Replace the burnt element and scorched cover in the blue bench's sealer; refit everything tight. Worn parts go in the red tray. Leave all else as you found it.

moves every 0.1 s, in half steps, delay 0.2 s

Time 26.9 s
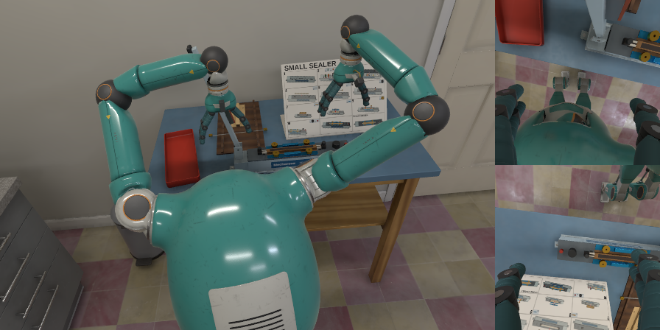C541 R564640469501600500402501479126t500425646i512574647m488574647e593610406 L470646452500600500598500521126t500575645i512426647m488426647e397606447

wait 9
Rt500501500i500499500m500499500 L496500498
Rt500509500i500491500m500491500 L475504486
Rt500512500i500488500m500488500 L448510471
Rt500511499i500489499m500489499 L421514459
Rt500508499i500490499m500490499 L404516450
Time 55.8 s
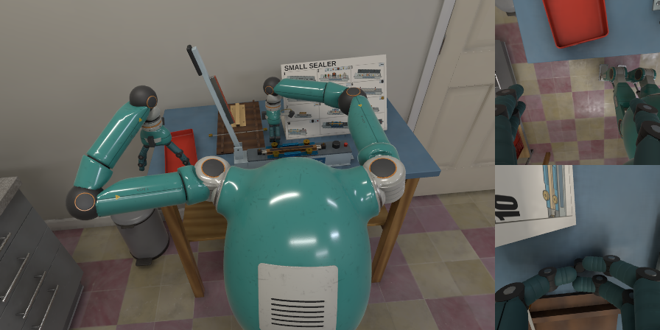C541 R510706517501600493505493400000t500490631i512514633m488501629e575645483 L420664440500600500600500491126t500575645i512426647m488426647e387642384

Rt500501500i500499500
Rt500499500i500501500m500501500
Rt500497500i500503500m500503500
Rt500495500i500504500m500504500
Rt500493499i500506499m500510500
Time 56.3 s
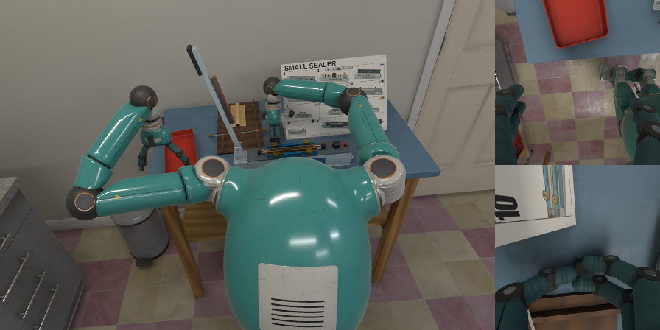C541 R510706517501600493505493400000t500490631i512514633m488502629e575645483 L420664440500600500600500491126t500575645i512426647m488426647e387642384

Rt500494499m500512501
Ri500500498m500510501
Rm500506501
Rm500503501
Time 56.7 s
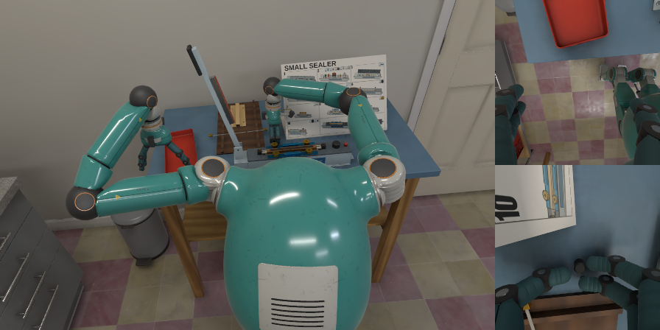C541 R510706517501600493505493400014t500483630i512519632m488510629e575645483 L420664440500600500600500490126t500575645i512426647m488426647e387642384

R500492500
R500476500i500499500
R501456490502506500500
R508440463502518500500
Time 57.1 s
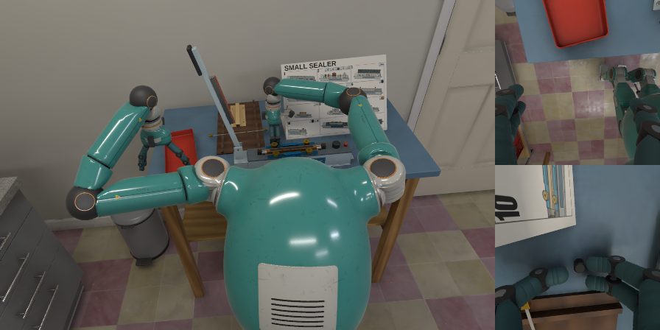C541 R510705517501600493505493400018t500481630i512518631m488516631e575645483 L420664440500600500600500490126t500575645i512426647m488426647e387642384

R512430439504530498500
R517432419504542498500e545440483
R520436408504548498500e551436477
R522440404504550498500
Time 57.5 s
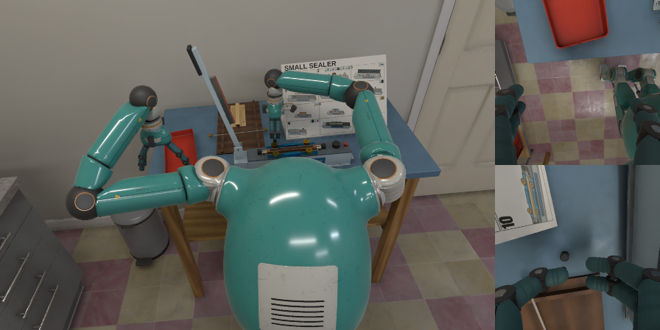C541 R511693510500600495492495400018t500481630i512517631m488516631e580637481 L420664440500600500600500490126t500575645i512426647m488426647e387642384

R518446413502546500500
R515458431500538500500
R509470455500526500500
R505486480
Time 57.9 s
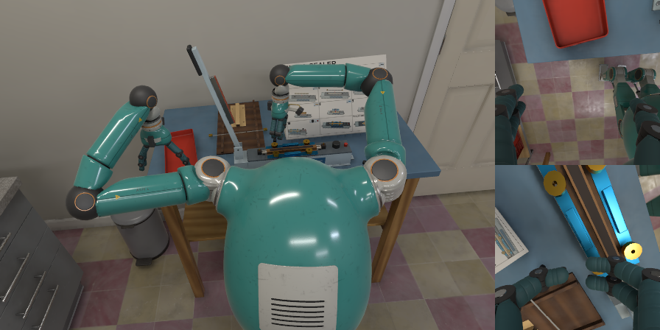C541 R515682492500600500462500408018t500481630i512517631m488516631e590625476 L420664440500600500600500490126t500575645i512426647m488426647e387642384

hold
hold
hold
hold
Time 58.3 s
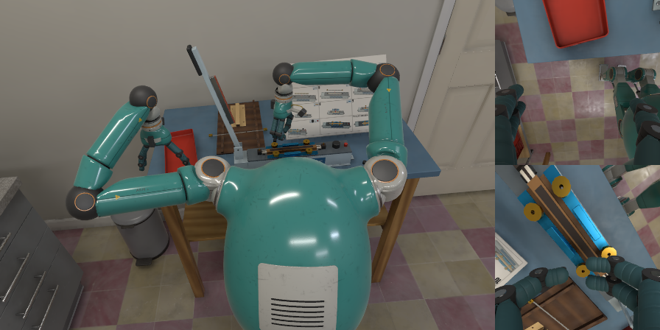C541 R517676484500600501448500415018t500481630i512517631m488516631e592621474 L420664440500600500600500491126t500575645i512426647m488426647e387642384

Rt500499501i500501501m500502501
Rt500490509i500511509m500511509
Rt500472517i500530517m500531517
Rt500455515i500546515m500546515
Rt500457506i500541506m500541506
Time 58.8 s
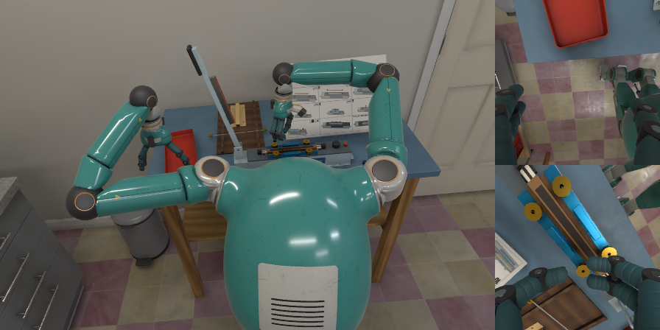C541 R517676485500600500448500415023t500479633i512520634m488520634e592622474 L420664440500600500600500490126t500575645i512426647m488426647e387642384

Rt500470499m500525500
Ri500514498m500514498
hold
Rm500503499
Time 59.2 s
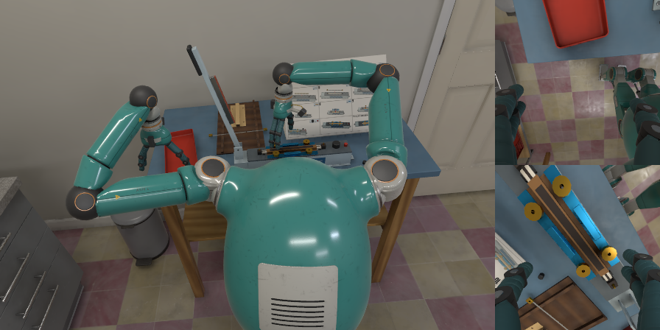C541 R517676485500600500448500415120t500430647i512567648m488567648e592622474 L420664440500600500600500490126t500575645i512426647m488426647e387642384

R498500498500508500500t500507500i500492500m500494500
R498502496500524498500t500512500i500488500m500488500e494486494
R498502496500540498500t500511499i500490499m500489499
R496502494500552500500t500509499i500490499m500490499
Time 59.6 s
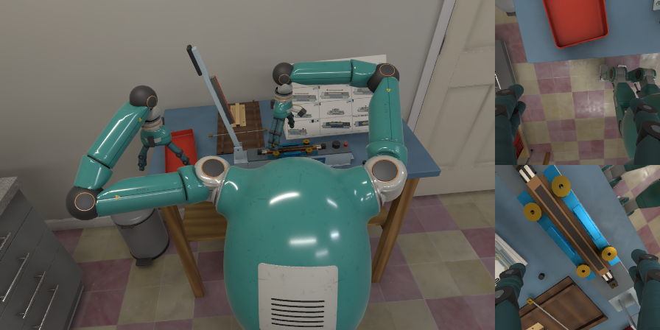C541 R517676484500600500446500416126t500427646i512572647m488572647e592622474 L420664440500600500600500490126t500575645i512426647m488426647e387642384

R496502494498560500500t500507499i500489499m500490499
R496502494498568500500t500506500i500488500m500488500
R493502492500574500500t500506500i500488500m500488500e495476488
R493504490500576500500t500507500i500487500m500487500e493474486
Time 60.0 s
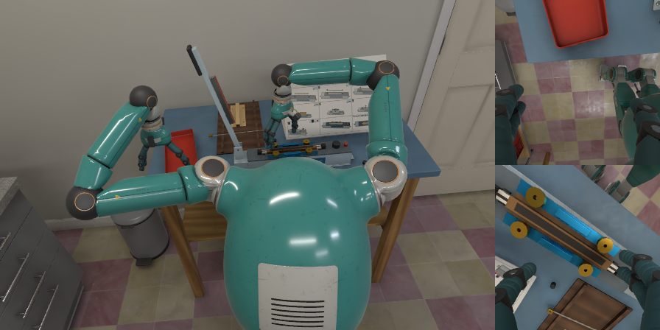C541 R516677483500600500420500441099t500440645i512557646m488557646e591619473 L420664440500600500600500490126t500575645i512426647m488426647e387642384

R493502490498576500500t500508500i500488500m500488500e493476486
R495504492498576500500t500508500i500488500m500488500e493480488
R495502492500576500500t500509500i500488500m500488500e493480488
R495502492500576500500t500509500i500488500m500488500e491478487
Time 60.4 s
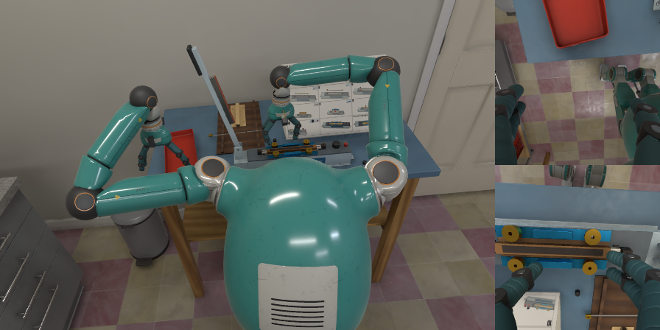C541 R515678481500600500400500493076t500449645i512542646m488542646e589614470 L420664440500600500600500490126t500575645i512426647m488426647e387642384

R493504492498576500500t500509500i500488500m500488500e489478487
R493504492498576500500t500512500i500488500m500488500e492492497
R495502492498576500500t500512500i500489500m500489500e494498500
R495504492498576500500t500512500i500495500m500495500e494498498
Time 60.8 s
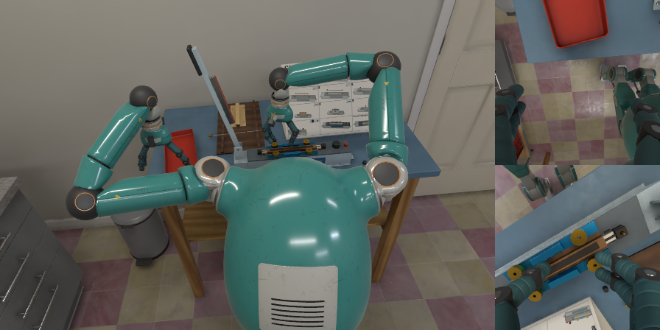C541 R514678480500600500412500548051t500459646i512528647m488528647e587609467 L420664440500600500600500490126t500575645i512426647m488426647e387642384

R493504492500576500500t500512500i500496500m500495500e494502502
R493504490500576498500t500512500e494502502
R495502492498576500500t500502499i500496499m500496499e496506504
R495504492498576500500t500502500i500499500m500499500
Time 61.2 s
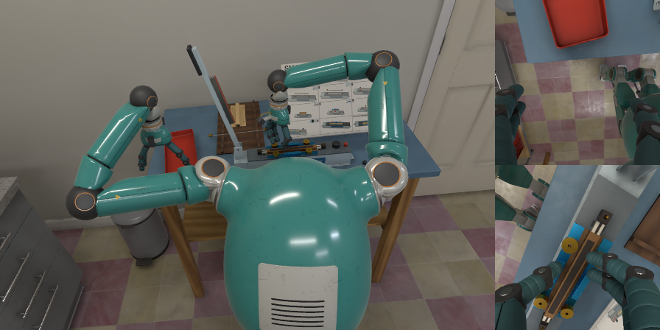C541 R513679478500600501452500588027t500474646i512519647m488519647e586609467 L420664440500600500600500490126t500575645i512426647m488426647e387642384

R495502492498576500500t500502500i500499500m500499500e496502502
R493502490500576500500t500506499i500498499m500497499e494500500
R495504492500576500500t500501500i500500501m500501500e494498498
R495504492498576498500t500501500i500499500m500499500e494500500
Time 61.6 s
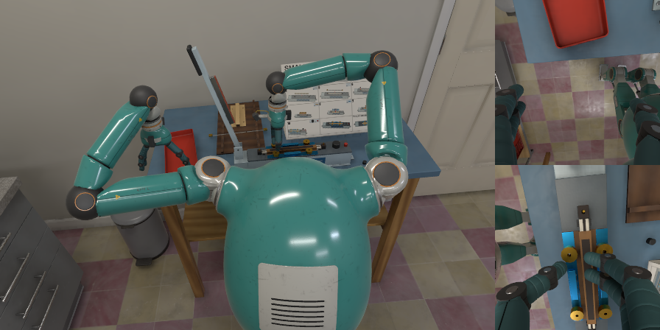C541 R511680476500600500507500600020t500479645i512516646m488516646e585609468 L420664440500600500600500491126t500575645i512426647m488426647e387642384

R495504492498570498500i500501501m500502501e494496498
R496504494498564500500i500501500e494496498
R496502494500556500500e498504504
R498502496500546500500
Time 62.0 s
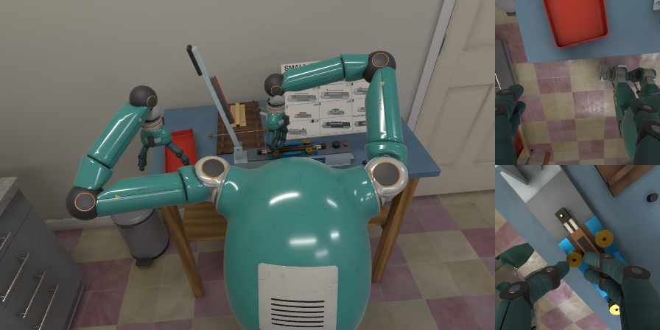C541 R510681475500600500558500581016t500482645i512516647m488515646e584609468 L420664440500600500600500491126t500575645i512426647m488426647e387642384

R498502496500532500500
R498500498500516500500
hold
hold
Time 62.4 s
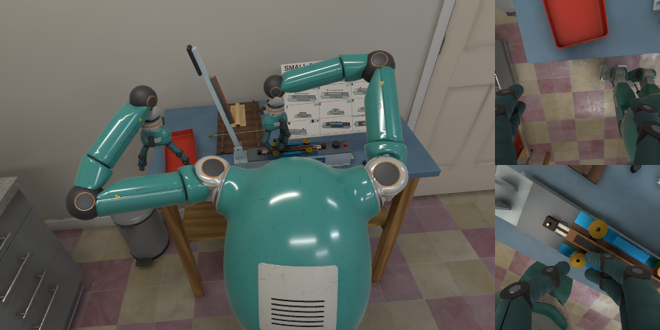C541 R510681474500600500582500557017t500482645i512517647m488516647e584608468 L420664440500600500600500490126t500575645i512426647m488426647e387642384

R502512500
R502524500t500503500i500498500m500498500
R500522500t500503499i500497499m500496499
R500512500t500502500i500497500m500496500
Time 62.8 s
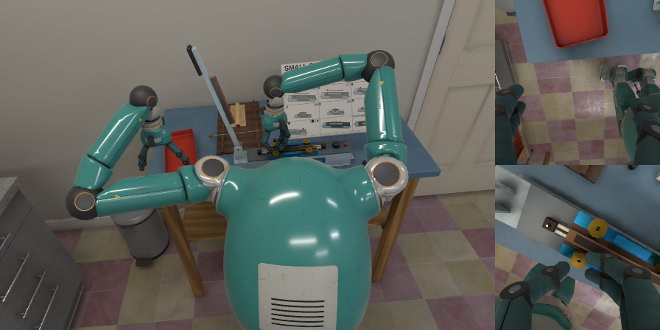C541 R509681474500600500583500555017t500482645i512517647m488516647e583609468 L420664440500600500600500490126t500575645i512426647m488426647e387642384

Rt500502499i500498499m500498499
R500502500t500504499i500497499m500496499
hold
R500502500500492500500t500504499i500497499
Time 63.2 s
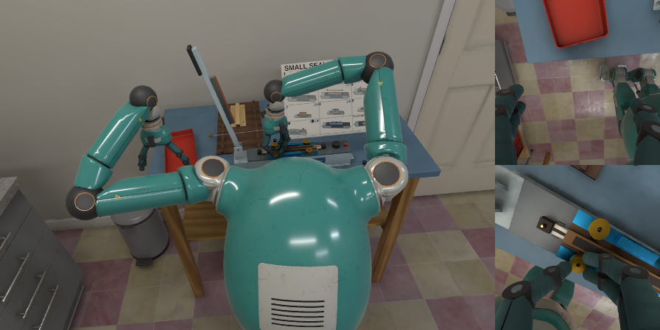C541 R510685474500600500583500555012t500485645i512514646m488514646e583610469 L420664440500600500600500490126t500575645i512426647m488426647e387642384

R500504500500450500500
R500504500500406500500
R500504500500386500500e505534520
R502506500502380502500
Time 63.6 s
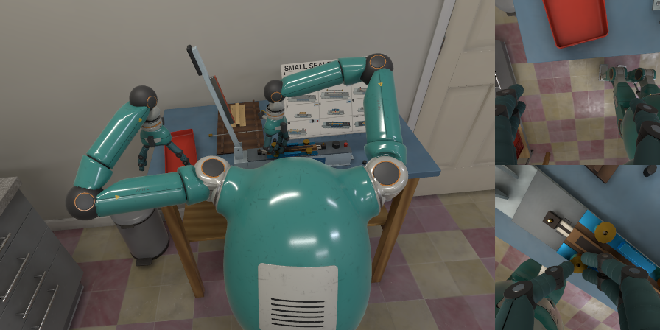C541 R510685473500600500567500574008t500487644i512513646m488513646e584612470 L420664440500600500600500490126t500575645i512426647m488426647e387642384

R502506500502380502500e507534518
R502506500502378500500
R502504500500378500500e501532516
R502504500500378500500t500504499i500497499m500495498
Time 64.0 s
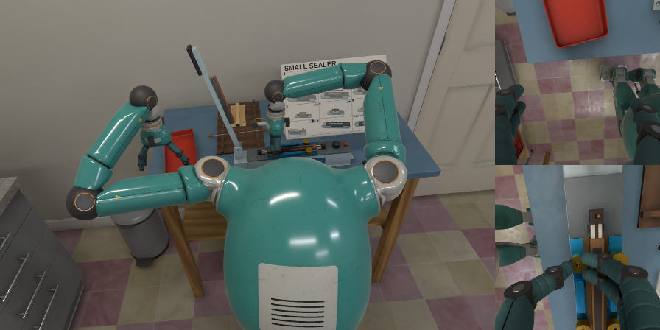C541 R510685473500600500486499599008t500487644i512512645m488513646e585619474 L420664440500600500600500491126t500575645i512426647m488426647e387642384

R502504500502378500500
R502504500502378500500t500505498i500495499m500494498e501530512
R502506502500378500500
R502506500500378500500t500505498i500494498m500493497
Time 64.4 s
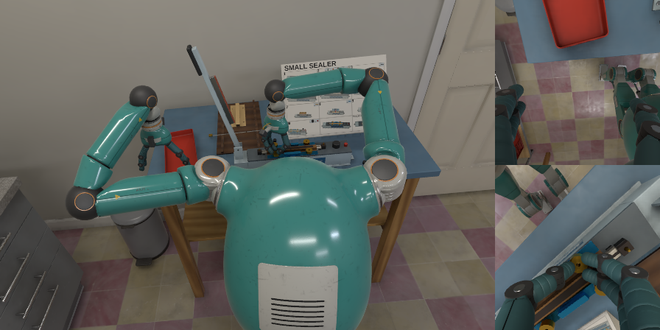C541 R510685474500600501414500551007t500488644i512513646m488513646e585626477 L420664440500600500600500490126t500575645i512426647m488426647e387641384

R502506500500380500500e499528510
R502506500502378500500t500506498i500493498m500492497
R502506500502378500500t500507497i500492497m500491496
R502506502500378500500e497528508
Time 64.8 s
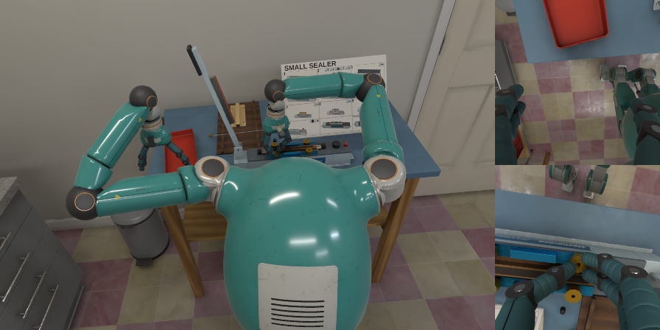C541 R510684474500600500406500466006t500490643i512512646m488513646e585631479 L420664440500600500600500491126t500575645i512426647m488426647e387642384

R502506502500380500500t500509496i500491496m500490496
R502506500500380500500
R502506500502380500500t500510496i500490496m500489496e494526506
R502506500502378500500
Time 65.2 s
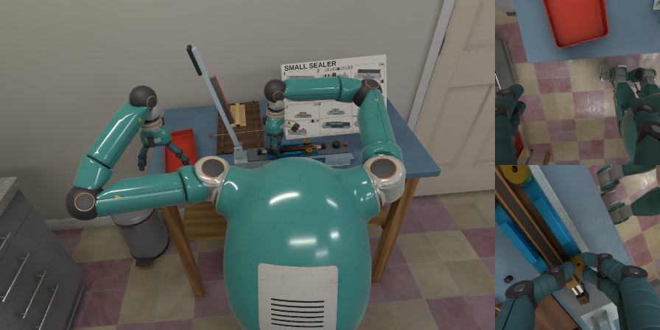C541 R510684474500600500468500405005t500490643i512512646m488512646e584637481 L420664440500600500600500490126t500575645i512426647m488426647e387642384

R502506500500378500500e500502500
R502506502500378500500e504498500
R502508500500380500500
R502508500500388500500e496520504
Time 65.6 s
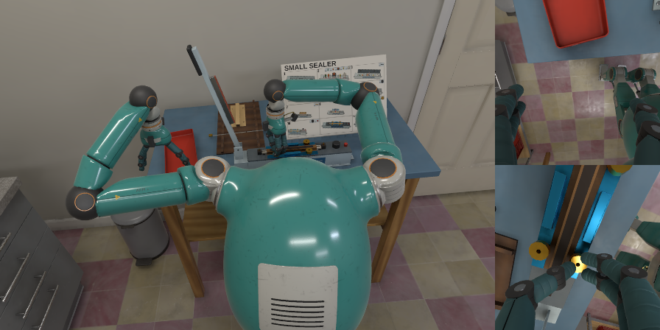C541 R509684474500600500553500415005t500489643i512512646m488512646e583640482 L420664440500600500600500490126t500575645i512426647m488426647e387642384

R502508502500428500500
hold
hold
hold
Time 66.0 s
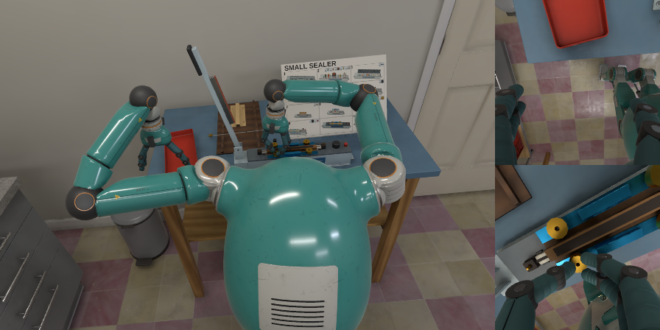C541 R509684474500600500593500464005t500489644i512512646m488512646e583642482 L420664440500600500600500490126t500575645i512426647m488426647e387641384

R500502500t500509496i500492497m500491496
R498498500500506498500t500502499i500498499m500497498
R498496500500548498500t500494501i500505500m500504500
R498496500500594500500t500491502i500507501m500507500
R500498500500614500500t500491502i500507501m500507501e508474493
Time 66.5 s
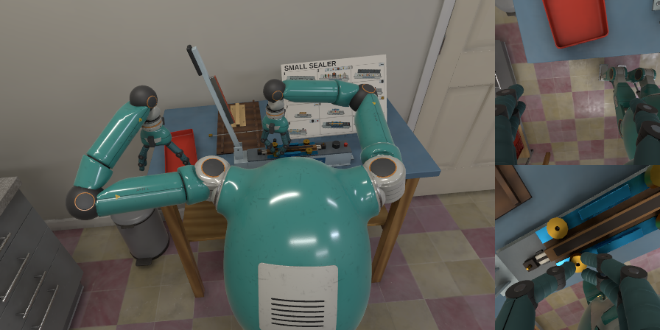C541 R509684474500600500591500459006t500489643i512512646m488512646e582642482 L420664440500600500600500490126t500575645i512426647m488426647e387641384

R502500502500618498500i500504501
R502500502498620498500
R500500500500620500500t500500501m500499500e505472492
R502500500500620500500t500504499i500497499m500497499
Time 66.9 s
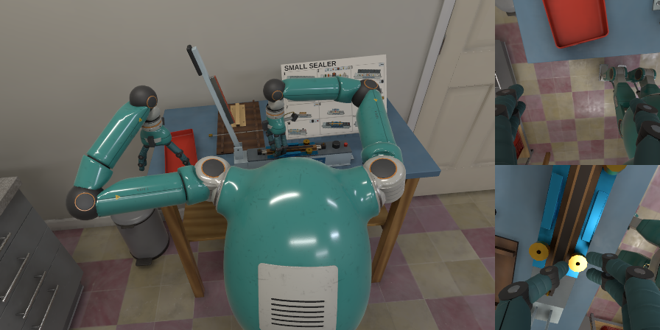C541 R509684474500600500530500405021t500480645i512519646m488519647e583637481 L420664440500600500600500491126t500575645i512426647m488426647e387642384

R502498500498620500500t500503500i500498500m500498500
R502498500498618498500t500504498i500497499m500497499
R500500500498620498500t500500501i500499500m500499500e503470490
R500500498500620500500t500499500
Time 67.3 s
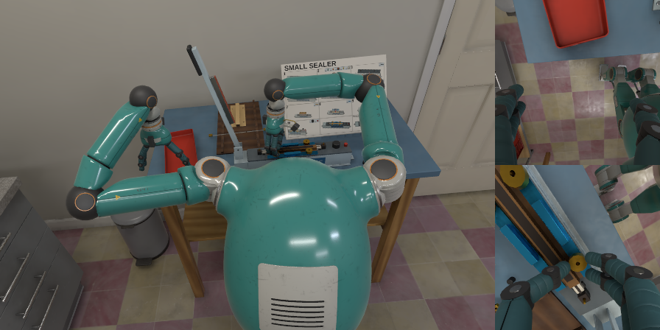C541 R510684474500600500444500417017t500483645i512517646m488517646e585632479 L420664440500600500600500490126t500575645i512426647m488426647e387642384

R500500498500618500500e503468488
R500500500498618498500
R500500500498620500500e501468486
R500500498498620500500
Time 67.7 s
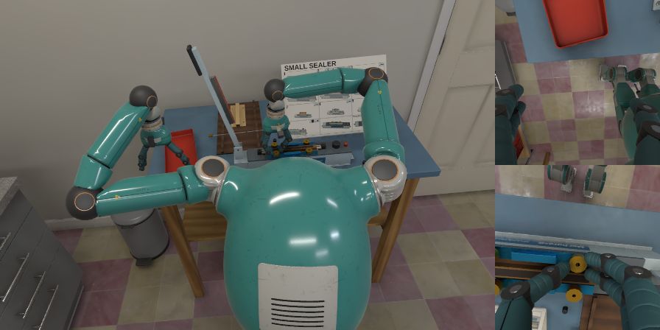C541 R510684474500600501400500490016t500482645i512516646m488516646e585626477 L420664440500600500600500490126t500575645i512426647m488426647e387642384

R500498498498618500500
R500500500498618498500e497466482
R500500500500620498500
R498498500500620500500
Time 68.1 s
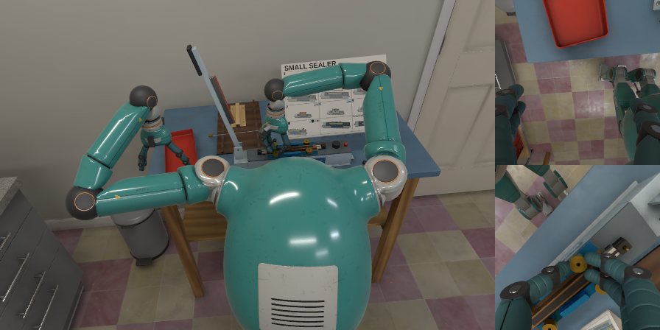C541 R510684473500600500422500563017t500482645i512516646m488516646e585619474 L420664440500600500600500490126t500575645i512426647m488426647e387641384

R498500500498620500500e495464478
R500500500498618500500
R498500500498620500500
R498500500498618498500e488464475
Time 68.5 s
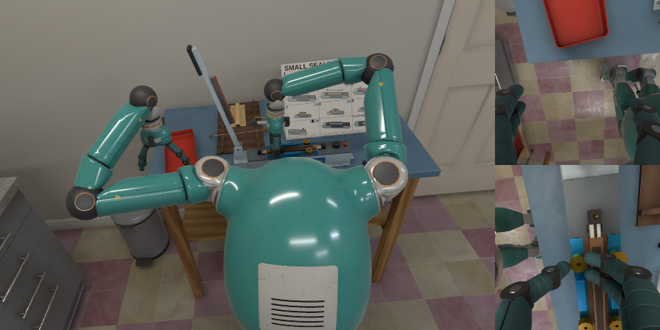C541 R510684473500600500512500599017t500482645i512516646m488516646e584611470 L420664440500600500600500491126t500575645i512426647m488426647e387642384

R498500502498610498500t500502500i500498500m500499500
R500502500500570500500i500499500
R500508500500526500500i500498500m500498500e500504502
Rt500501500i500499500m500499500e503514512
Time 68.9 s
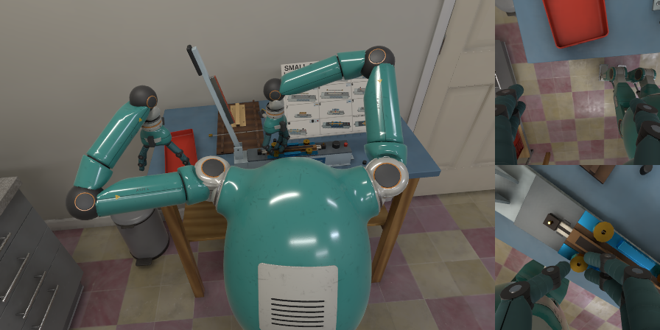C541 R510684474500600500581500559015t500483645i512516646m488516646e581604464 L420664440500600500600500490126t500575645i512426647m488426647e387642384

R500504500t500504498i500497499m500497499
Ri500497499m500497499e502508506
R500502500500490500500t500504499i500497499m500497499
R500502500500450500500e509530521
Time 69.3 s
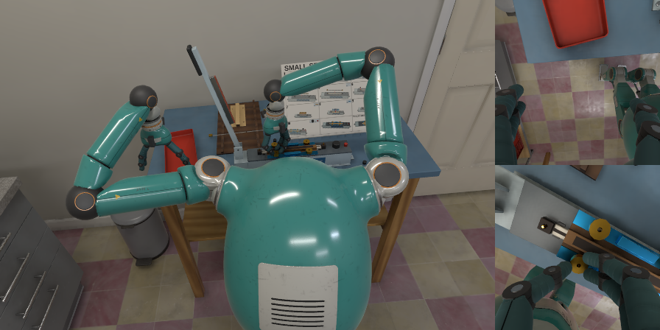C541 R510685474500600500584500555012t500485644i512514646m488514646e582605465 L420664440500600500600500490126t500575645i512426647m488426647e387641384

R502502498502406500500
R502502500502384500500
R502504500500378500500t500502499i500497499m500497499e507536522
R500504500500378500500t500503499i500497499
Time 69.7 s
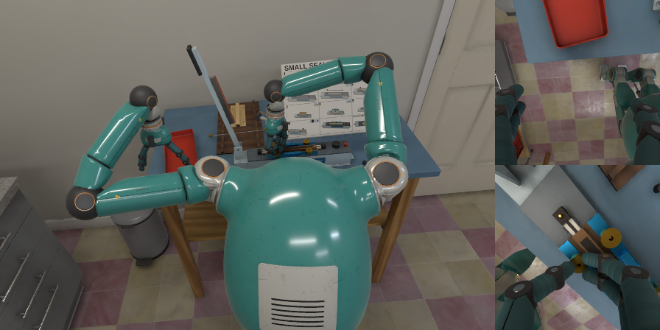C541 R510685473500600500551499586008t500488644i512513646m488513645e583610469 L420664440500600500600500490126t500575645i512426647m488426647e387642384

R500504500502378502500i500496499m500496499
R500504500500378502500t500504499e505534518
R500504500500380500500t500505498i500495498m500495498
R500504500502380500500t500505498
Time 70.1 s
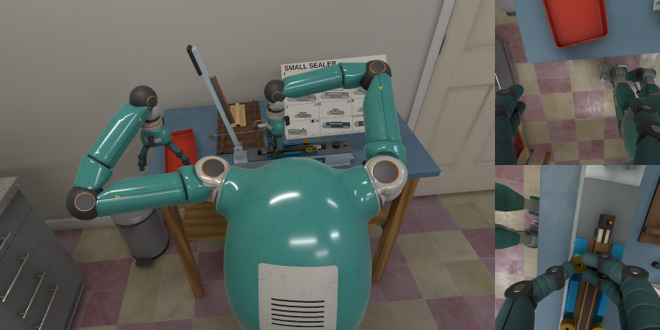C541 R510685473500600500475500597007t500489643i512513645m488513645e585618473 L420664440500600500600500490126t500575645i512426647m488426647e387642384

R500504500502378502500m500495498e501532514
R500504500500376502500
R500504500500376500500
R498504500500378500500e497520508
